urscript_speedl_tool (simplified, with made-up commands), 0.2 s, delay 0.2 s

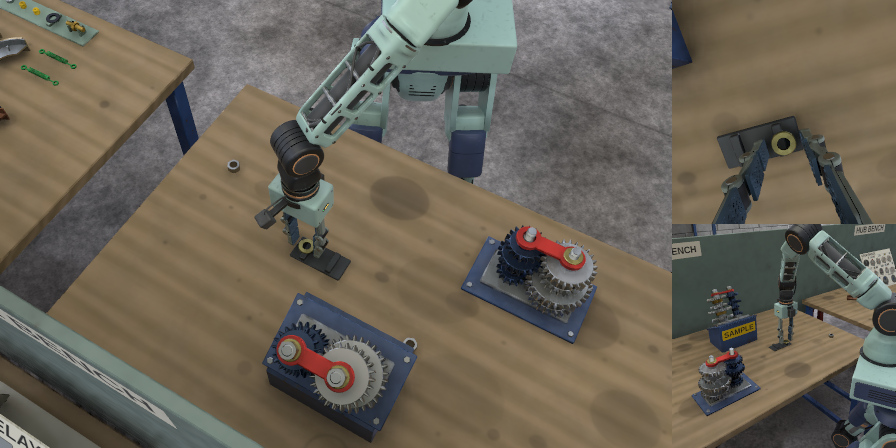R -60 1093 637, 1 100 0, -86 1 51, 44. Base. Camera 1131, 0 85 52, 100 0 0

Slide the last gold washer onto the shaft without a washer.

speedl(in_tool([0.000, -0.001, 0.003, 0.00, 0.00, 0.00]), a=5)
rq_move(173)
set_base([0.000, 0.000, 0.00])
